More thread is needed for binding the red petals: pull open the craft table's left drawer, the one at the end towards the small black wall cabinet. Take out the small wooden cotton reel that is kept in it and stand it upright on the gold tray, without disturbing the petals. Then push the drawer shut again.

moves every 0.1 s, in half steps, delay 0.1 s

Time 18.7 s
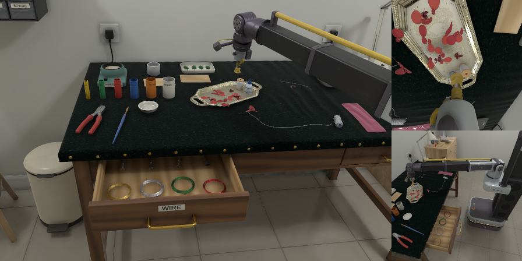C532 R541621548498599516461484591040e557575523

R445488396537500505500
R445496394538500506500
R443500394538500506500
R442500391537500505500
R442500391535500504500
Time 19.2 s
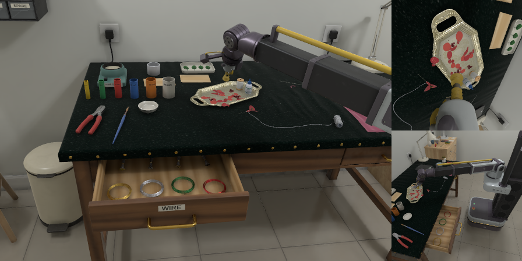C532 R526618519493587549463452580040e547578477

R444502392530500505500
R444504392526500503500
R444506392520500503500
R443506394515500501500
R444506392510500502500
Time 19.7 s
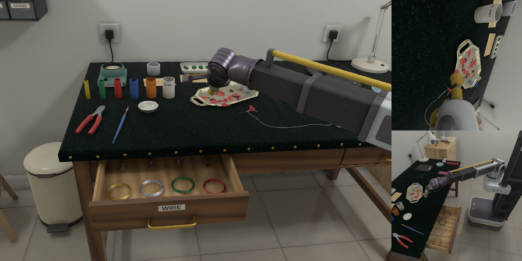C532 R512619491491574566465435568040e537584445

R443506394510500502500
R443508394510500502500
R442508391508500501500
R442506391508500501500
R444506392510498502500
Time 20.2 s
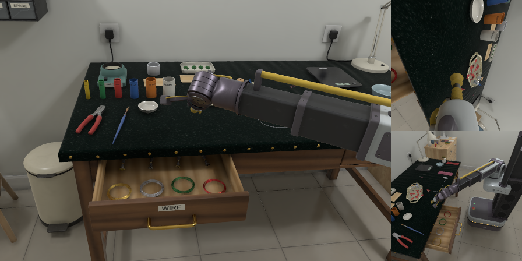C532 R498621464491568572466430562040e526588419

R444510392510500502500
R443516394512500502500
R445522396515500501500
R446530399518500503500
R446536399522500504500
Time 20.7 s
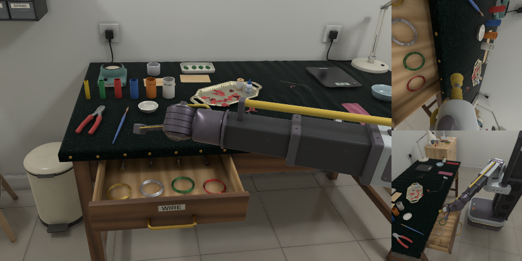C532 R485625438489559580467422553040e514596393

R446542399525500503500
R448544400525500503500
R448546400525500503500
R446546399525500503500
R449546402526500503500
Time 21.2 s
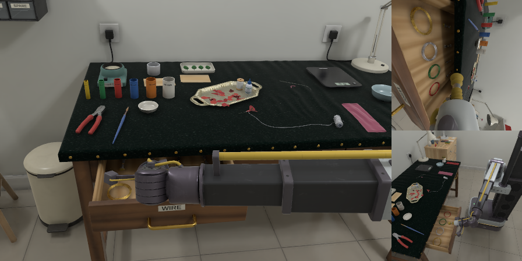C532 R472636412488540591469412535040e502613367

R451548407526498503500
R461558421528498504500
R470570438532500506500
R480580463533500504500
R490582488531500503500
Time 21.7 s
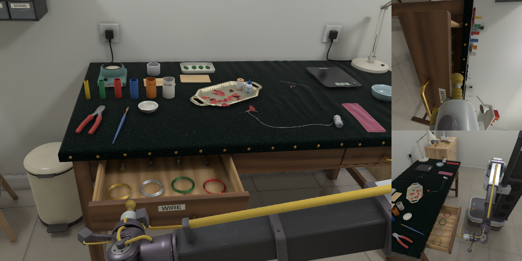C532 R463650395487517598472405513040e494632350

R497574509526500503500
R498558523518500503500
R497538526510500502500
R497522525
R498510516
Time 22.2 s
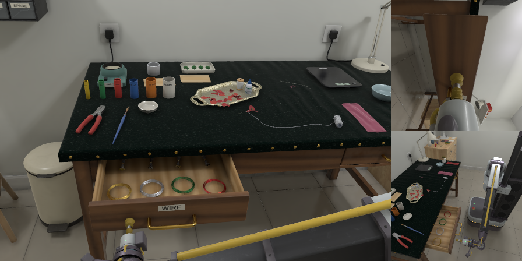C532 R461665398486500599474403496040e491656351

hold
hold
hold
R500500506
R500500513
R497498526
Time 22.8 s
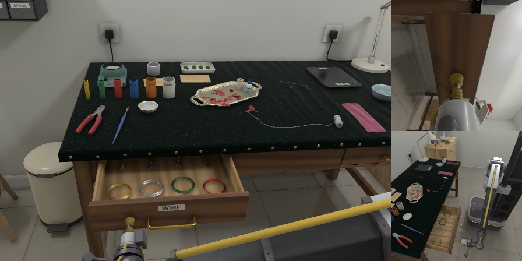C532 R461666400486500599474403497040e491656353

R495498541
R492500561
R489500575
R487500593
R485500603
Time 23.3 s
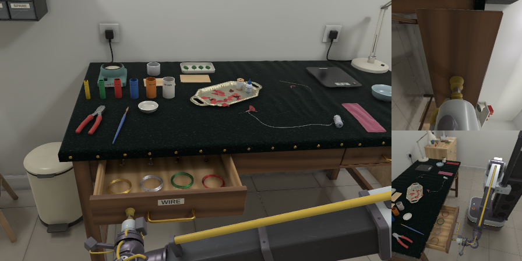C532 R460666412486500599474403497040e490656361

R486500608
R486500608
R486500606
R487500604
R488500600
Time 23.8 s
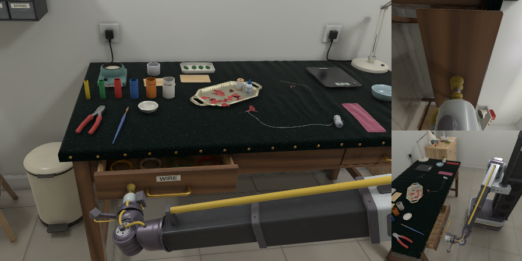C532 R456666438486500599474403497040e486657386

R487500593
R488500585
R490500573
R492500557
R495500543
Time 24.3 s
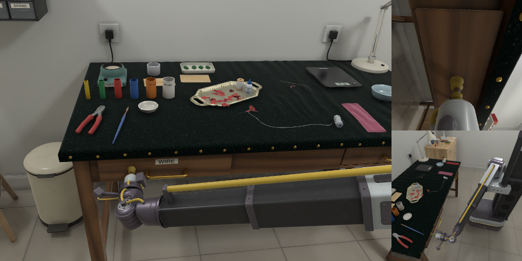C532 R454666455486500599474403497040e484657400

R495500530
R496500522
R498500516
hold
R497500514
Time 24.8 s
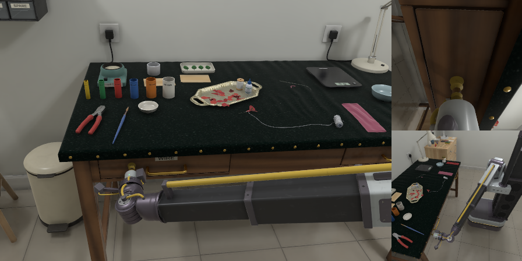C532 R453666458486500599474403497040e483657404

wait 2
R499498504
R499498491
R504496467
R508494445496500500500
R511488425488500498500
R509482414480500497500
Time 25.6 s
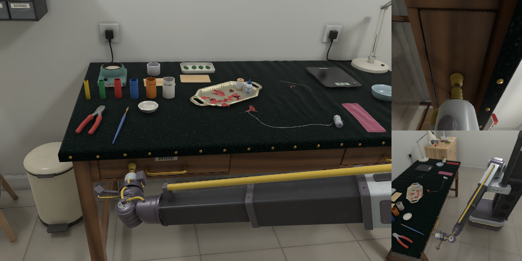C532 R455665451486502599474403499040e484654396

R509472414472500496500
R508468420465500496500
R509468431463500495500
R509472441465500496500
R507480458474500497500
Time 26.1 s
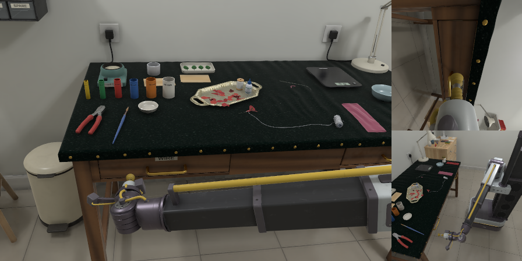C532 R457659433487525596471407520040e487640383

R505484474484500498500
R502494488492500499500
hold
hold
hold
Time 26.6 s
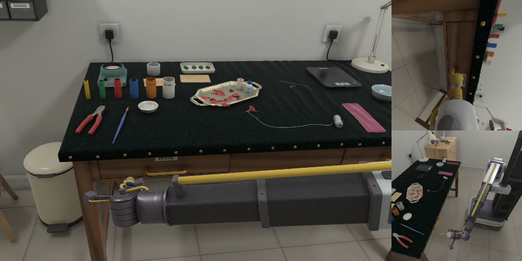C532 R458656426487538592469411533040e488631379

hold
hold
R501498503
hold
hold
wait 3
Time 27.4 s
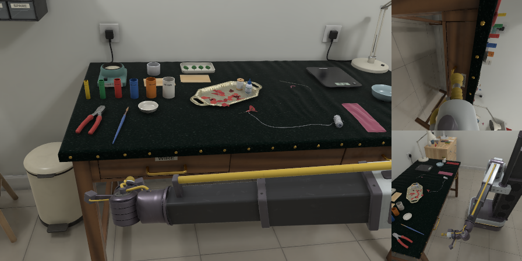C532 R458656426487538592469411533040e488631379

hold
hold
hold
hold
hold
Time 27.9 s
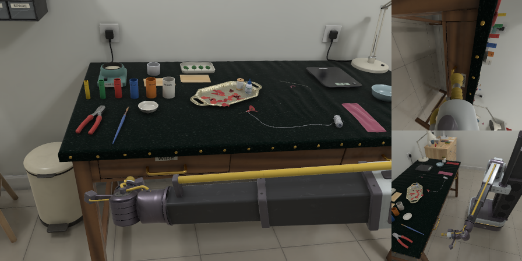C532 R458656426487538592469411533040e488631379

done
